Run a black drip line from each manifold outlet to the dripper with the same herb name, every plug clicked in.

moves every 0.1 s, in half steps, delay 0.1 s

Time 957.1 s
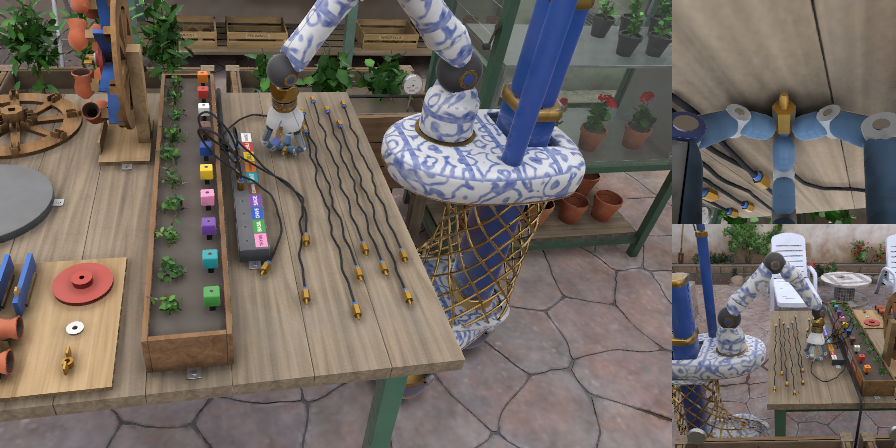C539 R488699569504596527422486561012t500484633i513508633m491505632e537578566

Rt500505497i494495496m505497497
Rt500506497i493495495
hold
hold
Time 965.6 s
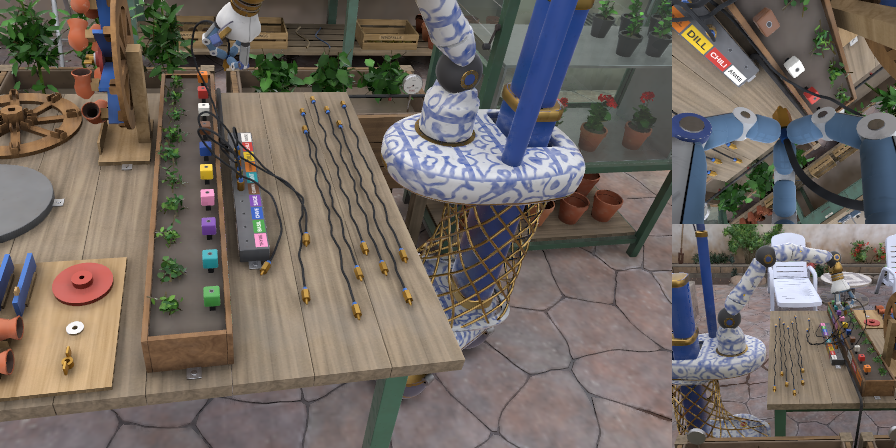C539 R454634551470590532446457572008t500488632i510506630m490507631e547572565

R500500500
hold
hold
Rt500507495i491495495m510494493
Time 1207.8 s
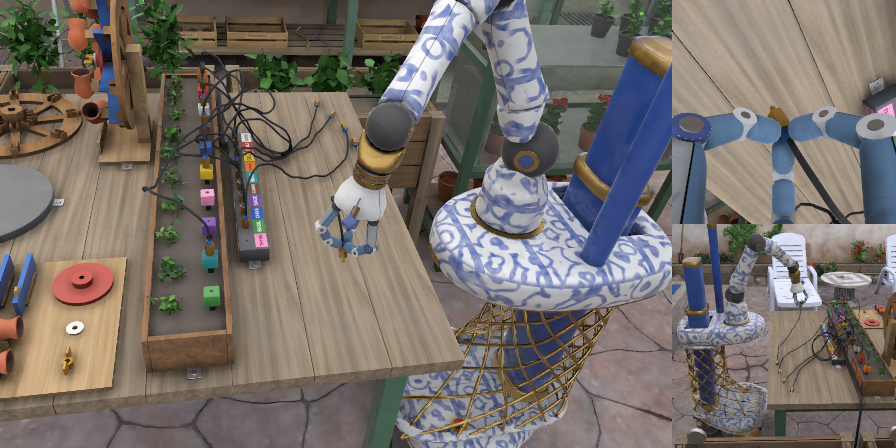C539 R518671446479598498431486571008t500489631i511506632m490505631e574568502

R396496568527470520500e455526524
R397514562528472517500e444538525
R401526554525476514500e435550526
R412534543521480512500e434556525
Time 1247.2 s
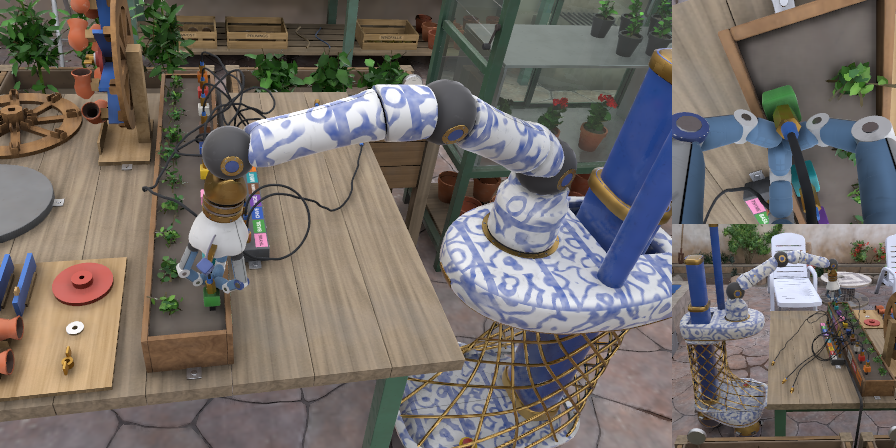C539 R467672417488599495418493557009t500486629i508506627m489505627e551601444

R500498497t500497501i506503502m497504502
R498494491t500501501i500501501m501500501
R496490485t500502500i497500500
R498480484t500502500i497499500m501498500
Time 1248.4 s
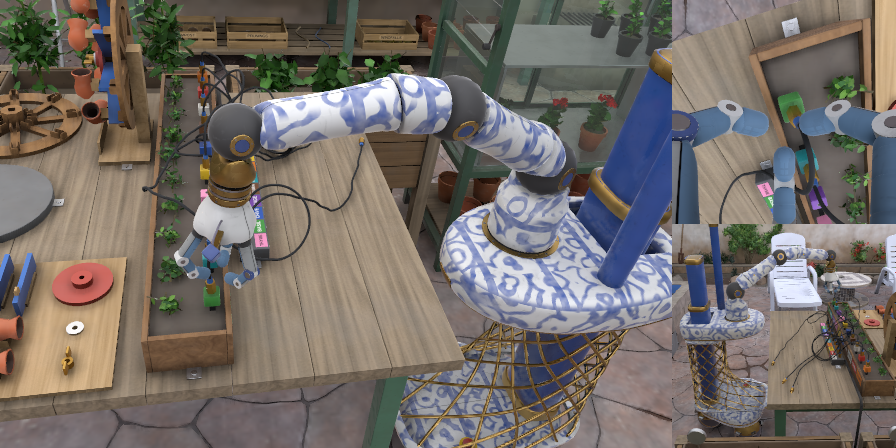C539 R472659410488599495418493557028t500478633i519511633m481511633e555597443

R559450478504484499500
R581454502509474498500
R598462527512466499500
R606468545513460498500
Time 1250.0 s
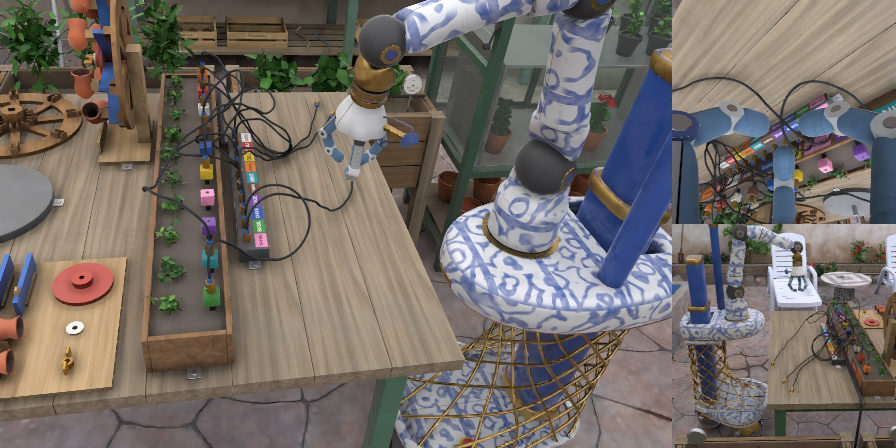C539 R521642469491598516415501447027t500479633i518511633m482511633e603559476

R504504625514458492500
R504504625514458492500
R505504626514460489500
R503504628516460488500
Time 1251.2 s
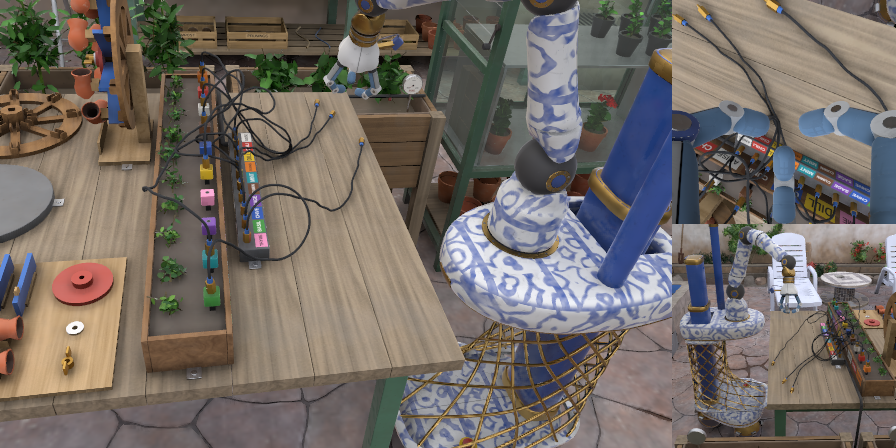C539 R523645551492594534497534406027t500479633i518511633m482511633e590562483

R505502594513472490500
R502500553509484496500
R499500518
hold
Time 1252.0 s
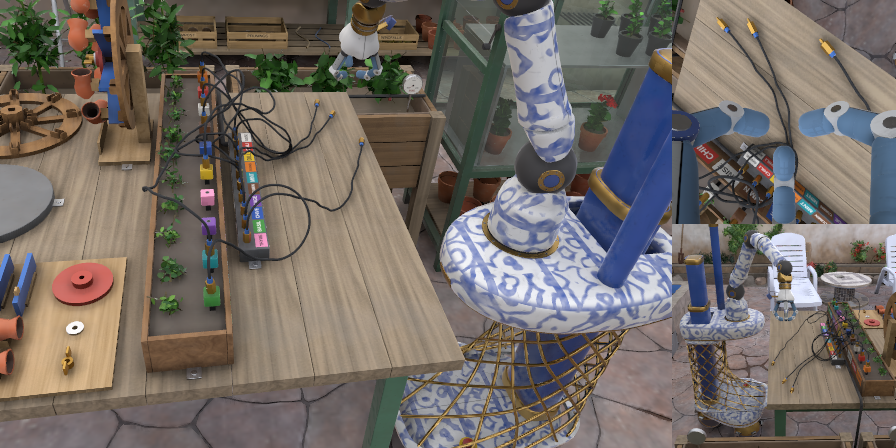C539 R523645570491591540520541411027t500479633i518511633m482511633e582565489

hold
B500496500
B500487500
B500475500
B500465500
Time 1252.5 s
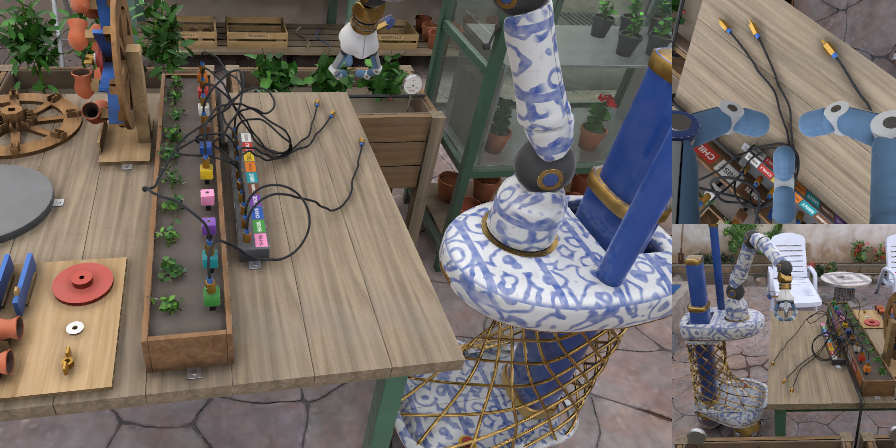C539 R523645572491591540520541411027t500479633i518511633m482511633e582565491

B500458500
B500456500
B500459500
B500466500
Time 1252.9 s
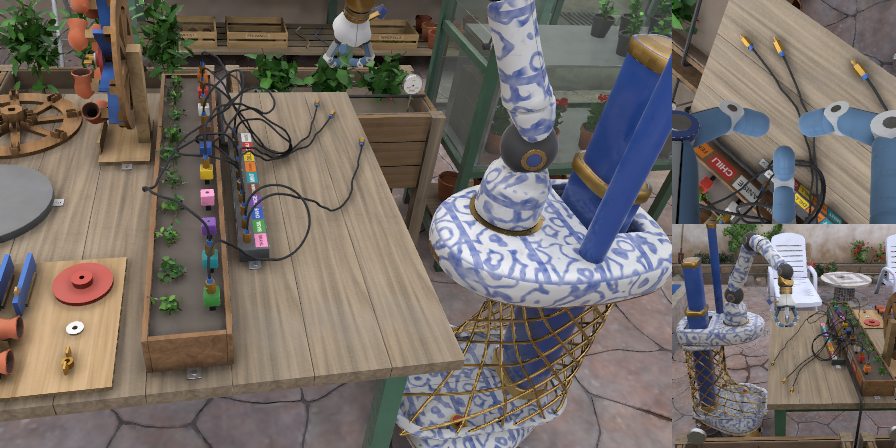C539 R519646590491591540520541411027t500479633i518511633m482511633e578565508

B500475500
B500487500
hold
hold
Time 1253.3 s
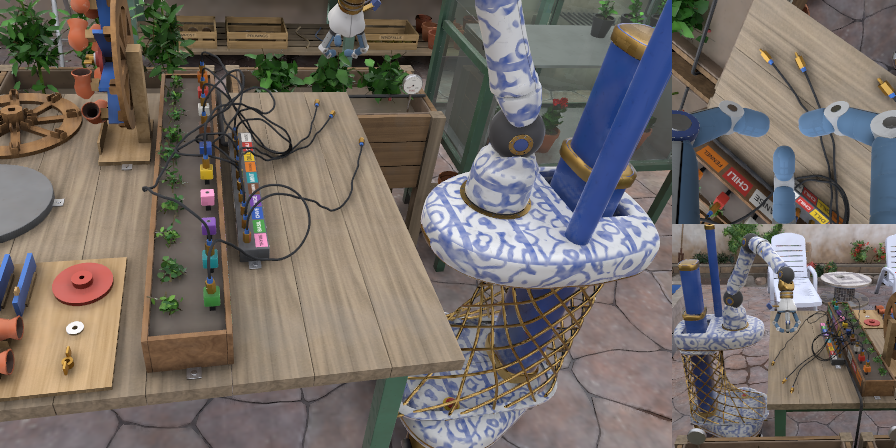C539 R517646601491591539520540411027t500479633i518511633m482511633e576565519

hold
hold
hold
R500504503
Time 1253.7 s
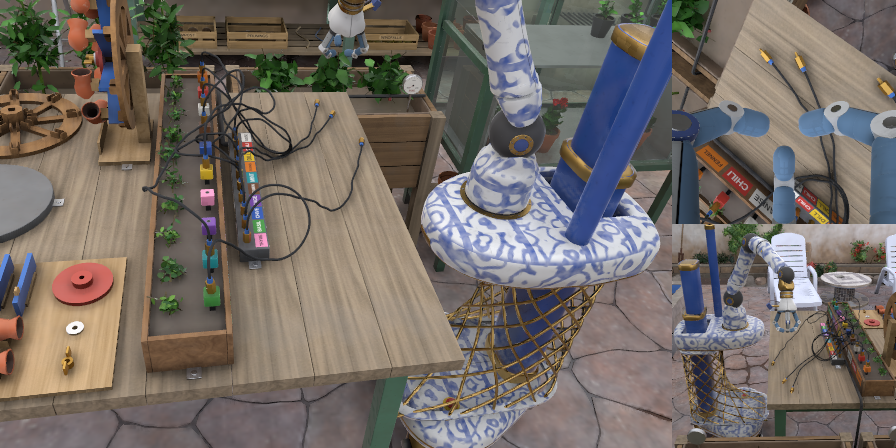C539 R517646601491591540520541411027t500479633i518511633m482511633e576565519

R490530520504504499500
R482558539508510501500
R471582554511514502500
R468596564513516500500
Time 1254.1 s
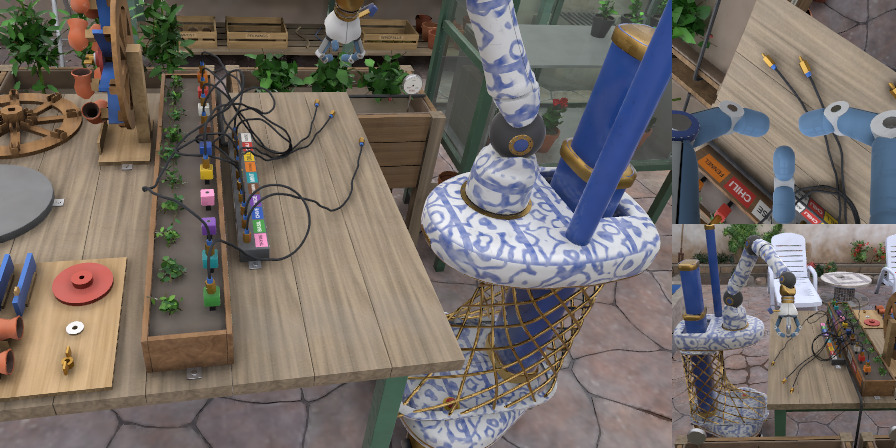C539 R515652605492590543517543411027t500479633i518511633m482511633e570568521

R467604570514516502500
R468604567515514504500
R474598559514514502500
R480592550514514502500e430586517
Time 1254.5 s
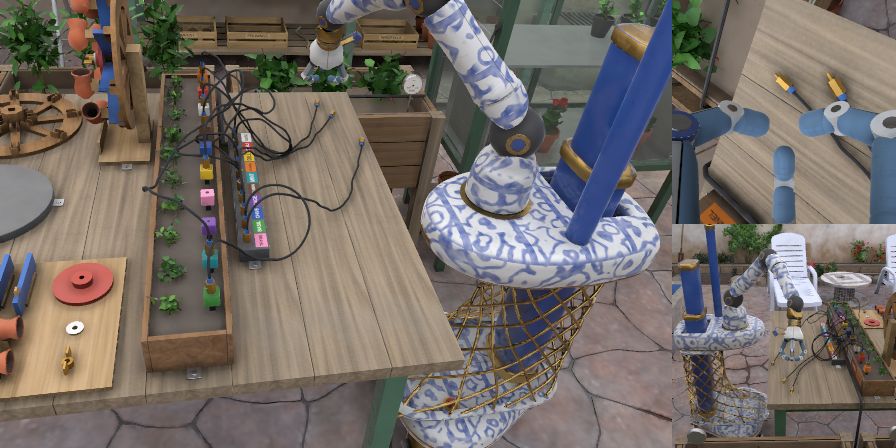C539 R507674619498586551506551414027t500479633i518511633m482511633e551584528

R488580534512510503500
R494562519510506503500
R498534511506504501500
hold
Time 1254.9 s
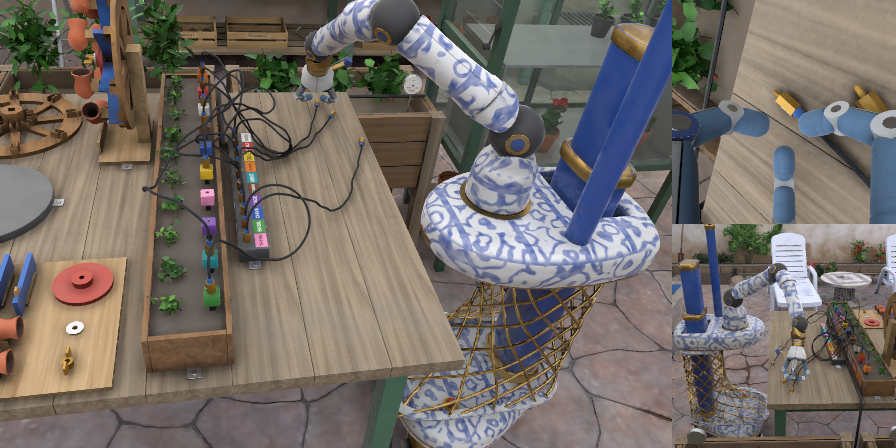C539 R505691628501582558498558418027t500479633i518511633m482511633e539599531

hold
hold
R505506514486498501500
R509510526471498502500
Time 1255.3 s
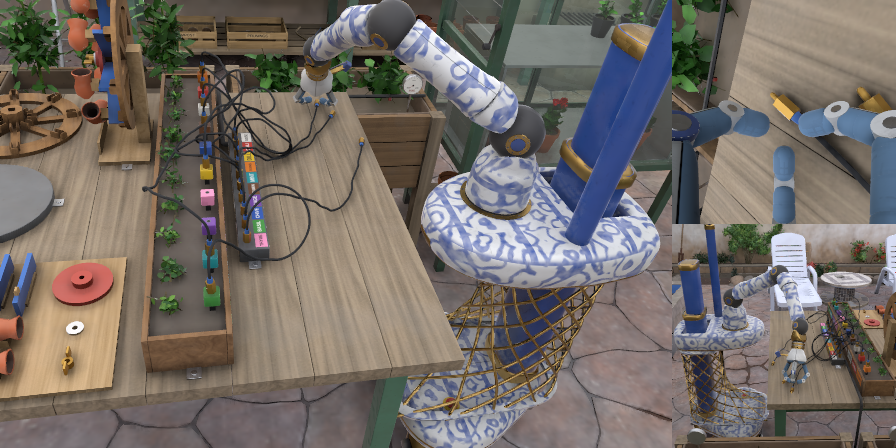C539 R505693628502581559498559419027t500479633i518511633m482511633e538601531

R508514527471496502500
R499518518478494504500
R473514510488482501500
R454504502498472501500
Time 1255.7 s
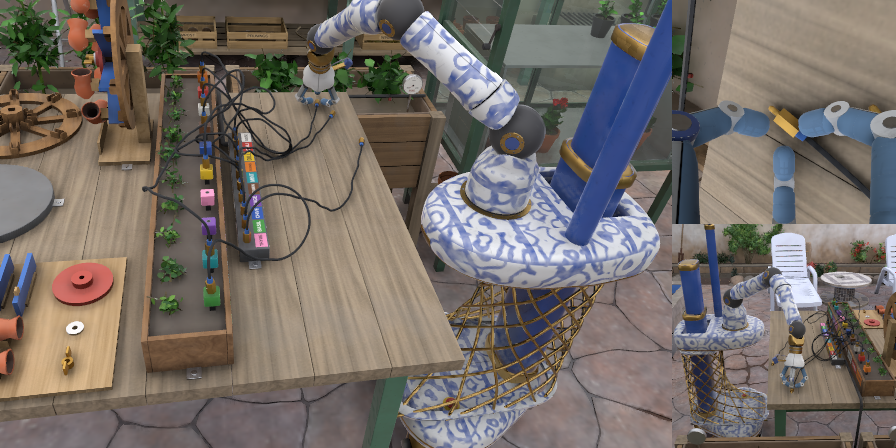C539 R505696632500590543500543410027t500479633i518511633m482511633e544601546

R469498488513478500500
R498494481525492504500
R510492480526498505500
R508492484522500503500
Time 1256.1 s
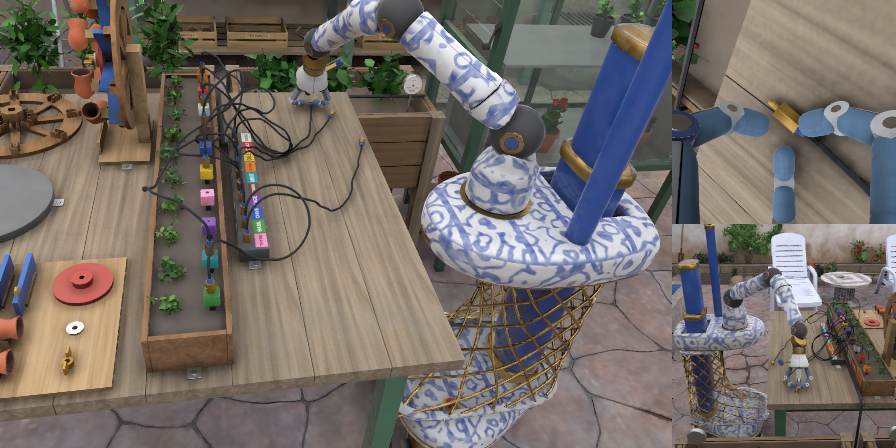C539 R499697631493587549512550414027t500479633i518511633m482511633e543600543

R506496491514500502500
hold
hold
hold
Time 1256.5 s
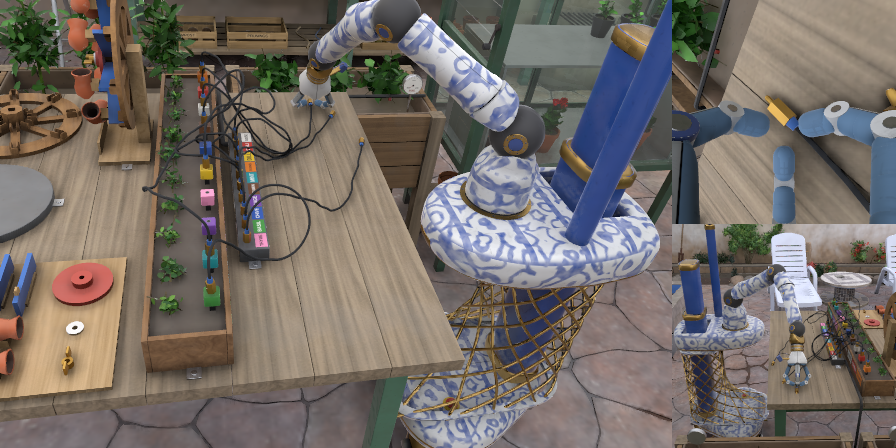C539 R501695629490581558511559420027t500479633i518511633m482511633e541598535

R499506508500502497500
R498512517500504497500
R499518516
R500518510
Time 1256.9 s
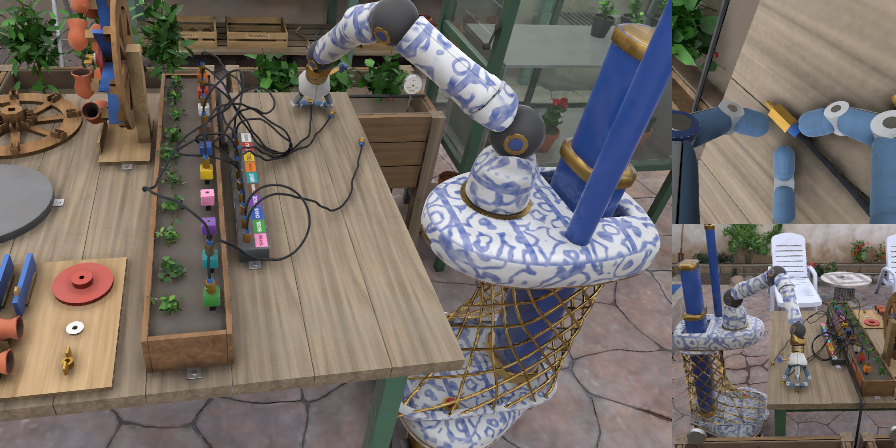C539 R500697631492581558511559420027t500479633i518511633m482511633e540601536

R498510504500500500500
hold
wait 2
R500502500t500505500i495498500m504498500
R500500500
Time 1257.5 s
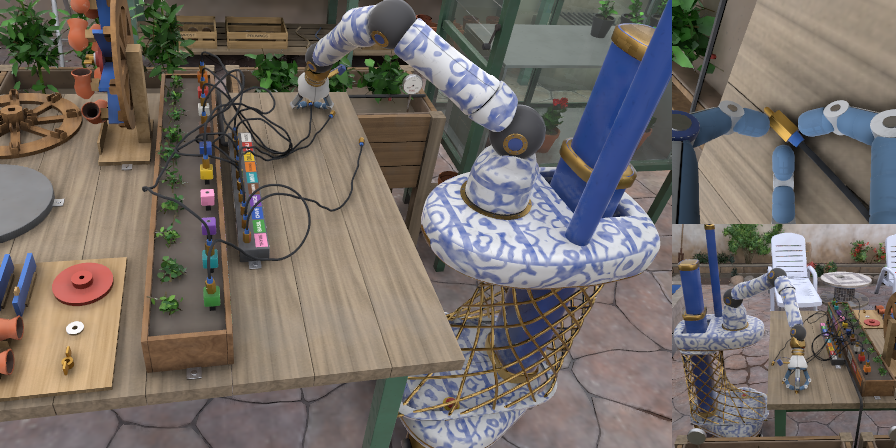C539 R500699632493581558511559420026t500479633i519510633m483510632e539603538

Rt500504500i495498500m504498500
Rt500504500i495498500m504498500
R500502500t500504500i495498500m504498500
Rt500504500i495497500m504498500
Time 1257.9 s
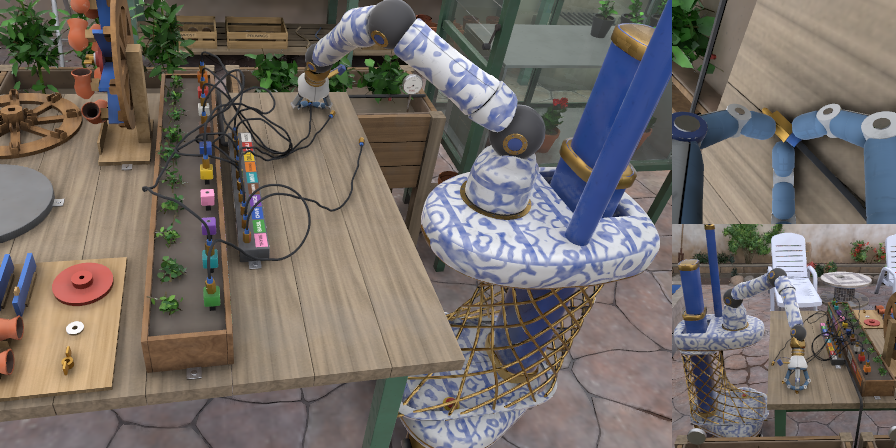C539 R500699632493581558511559420015t500485633i513508633m487507632e539603538

Rt500501499i498499498m502499499
R501502502t500503498i495497496m505498496
R500496503t500502498
R500486503
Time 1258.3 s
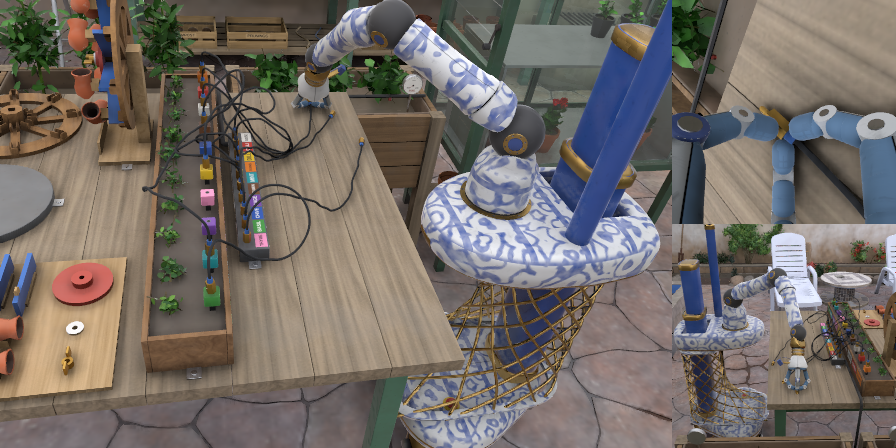C539 R500699632493581558511559420012t500486632i512507633m488506633e539603538

R501478504i494498496m506497496
R499472506497500500500t500502499i494498496
R499464508483502498500i493498495m507497495e523484528
R500458513469502496500t500503498i492497494m508496494
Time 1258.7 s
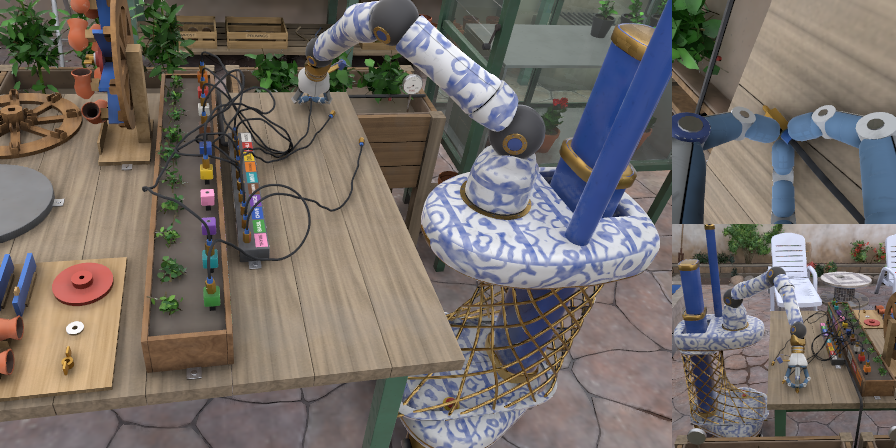C539 R500695633493581558511558419010t500487631i511506633m488506632e541600538

R498454514462500496500m509496494
R500454513463498498500t500504498i491496493m510496493
R500470507476498498500i490496493
Ri489496492m511495492
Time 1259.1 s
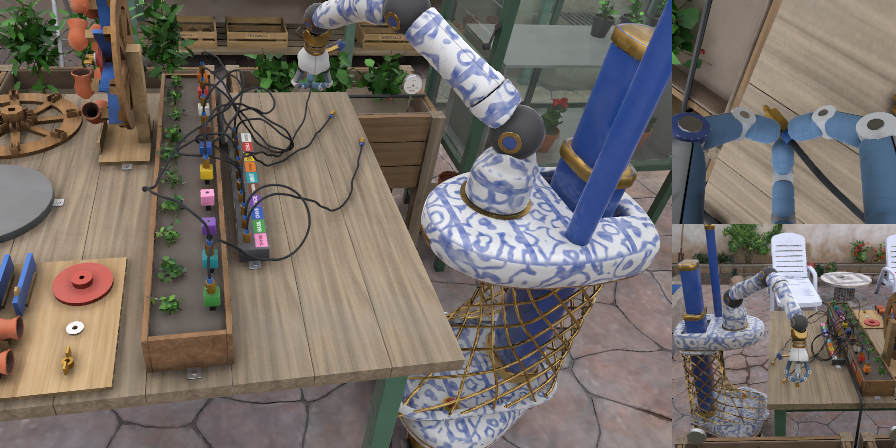C539 R500685635496593536512536408010t500488631i511506632m488506632e548599551

hold
hold
R517482482488510501500
R534462462477522502500m512495491
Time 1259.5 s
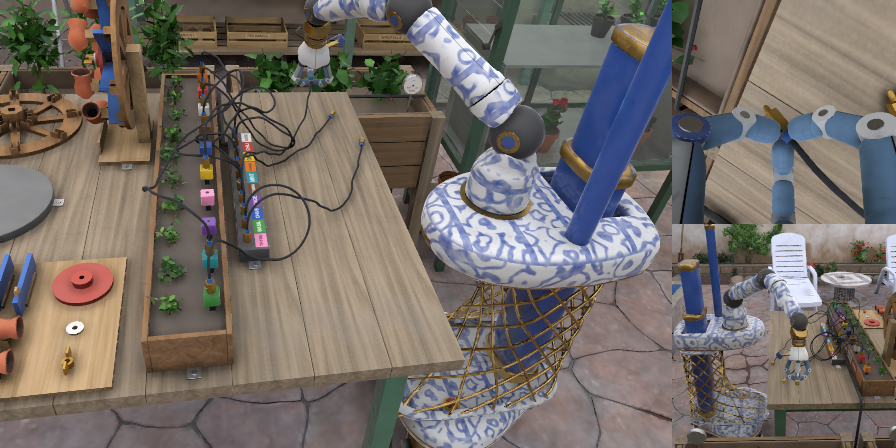C539 R500684635497595532513533406010t500488631i511506632m488506632e549600553

R543450450471528504500
R548448444466530505500
R550446440465532504500
R549446436467534502500
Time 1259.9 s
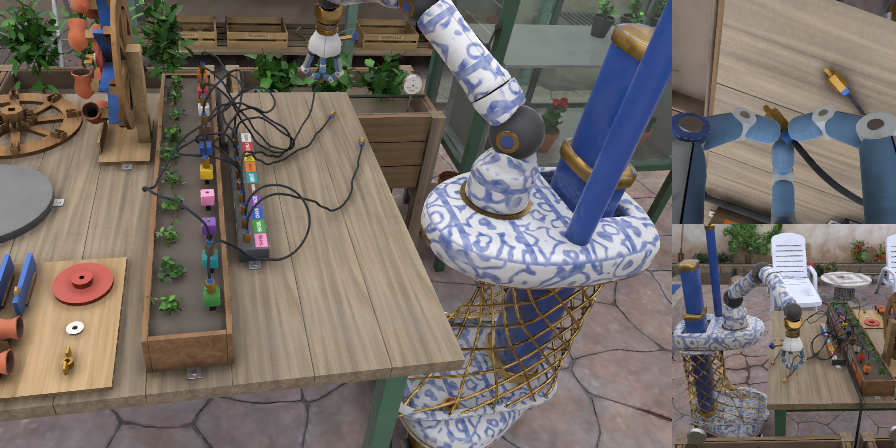C539 R509675625498599514494513401010t500488631i511506632m488506632e556592552

R543448428471538504500
R537452420476542505500
R527456410481544504500e532444443
R520462403486546505500t500503499i488497492
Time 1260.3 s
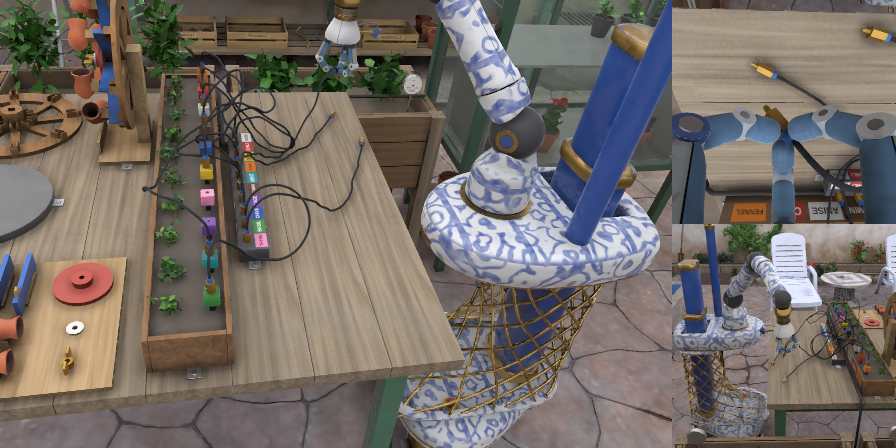C539 R518664609495600494466493406010t500488631i511506632m488506632e564581547

R515466396491546504500
R514466395494546502500
R511468394494548502500
R511468394494548502500
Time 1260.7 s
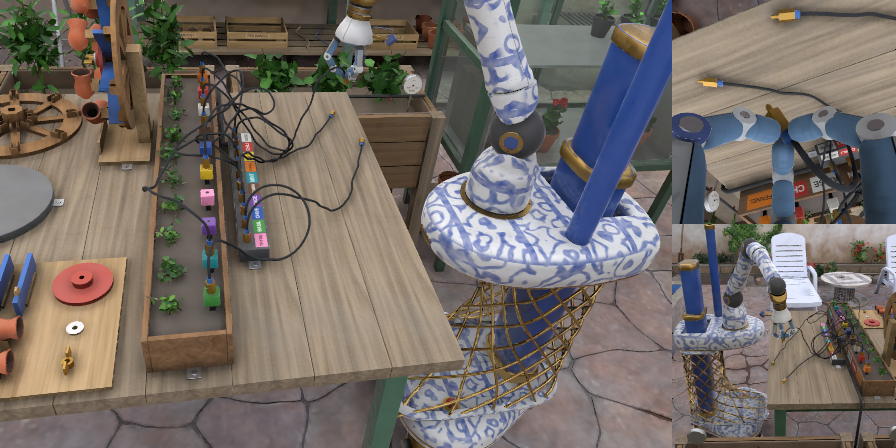C539 R522656587489599490437485424010t500488631i511506632m488506632e575568531

R511468394494548502500
R510470393494548505500
R507472392494548505500
R507476392495546504500
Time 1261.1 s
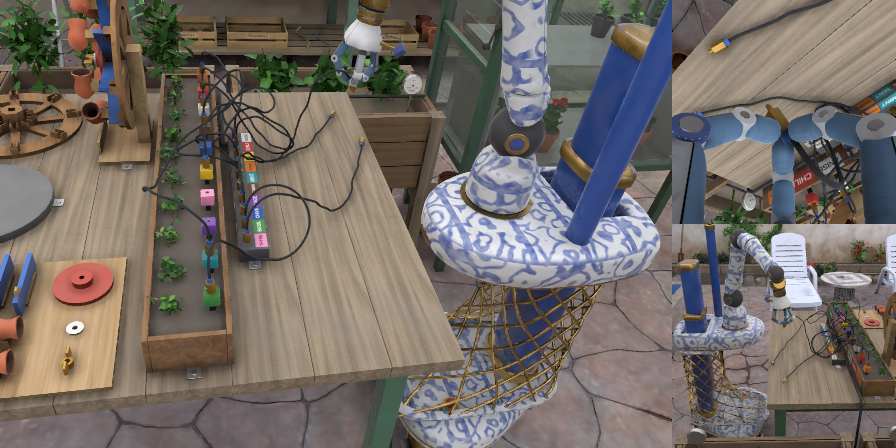C539 R525649564483598493414481452010t500488631i511506632m488506632e593560519

R503480390497544502500
R498484391497544502500
R496488391496544501500t500503499i488496491m513495490
R493492390497544502500
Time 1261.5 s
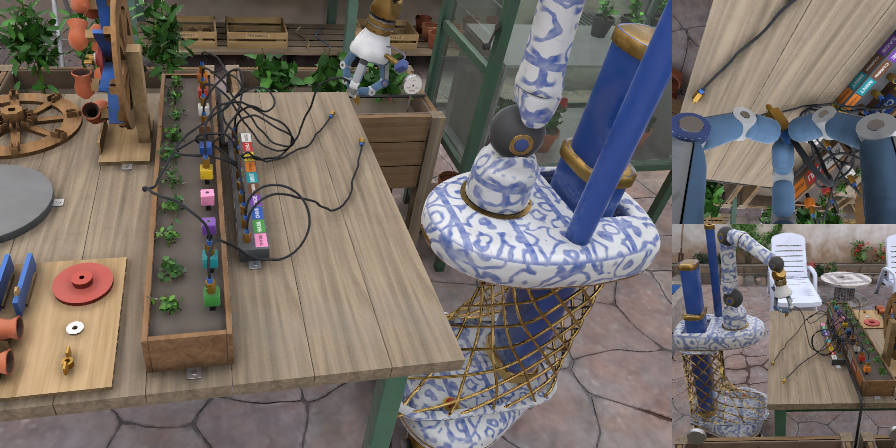C539 R526645541478598498404478484010t500488631i511506632m488506632e611558514

R493494390498542501500
R493494390498542501500
R493494390497542502500
R493494390497542502500
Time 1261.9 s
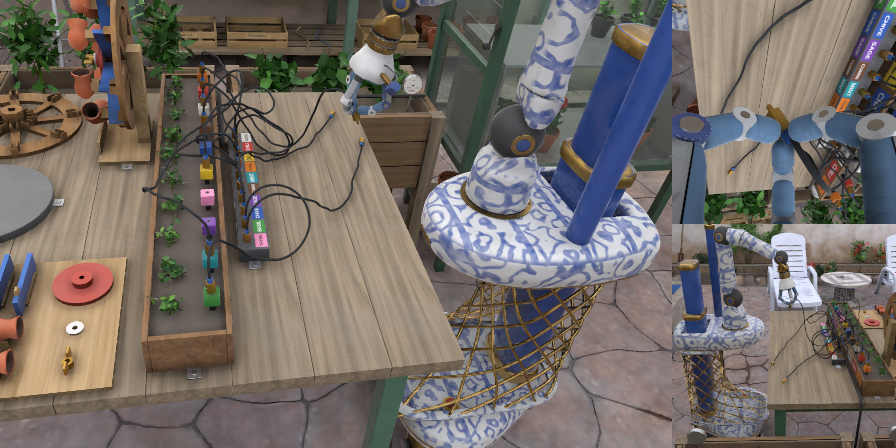C539 R525643517478597506404477516009t500488631i511506632m488506632e616559511

R488494391498542501500
R481496392498540501500
R470498397497532500500t500502500
R458500404498526501500
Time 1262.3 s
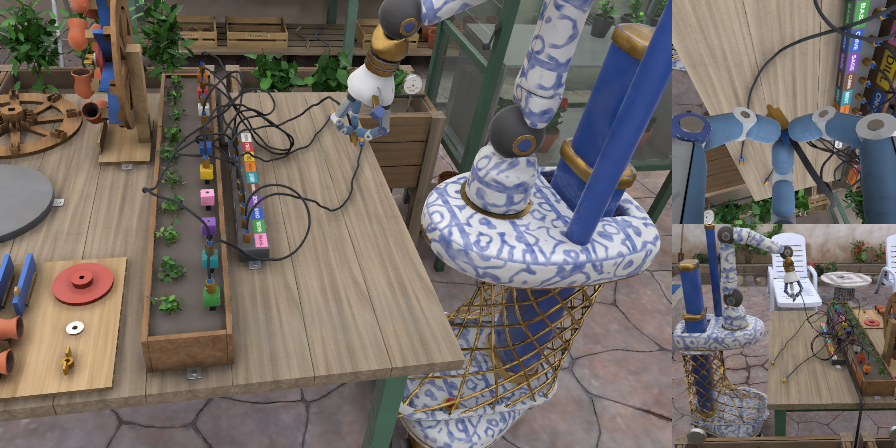C539 R523642493479597513414476545009t500488631i511506632m488506632e610558509

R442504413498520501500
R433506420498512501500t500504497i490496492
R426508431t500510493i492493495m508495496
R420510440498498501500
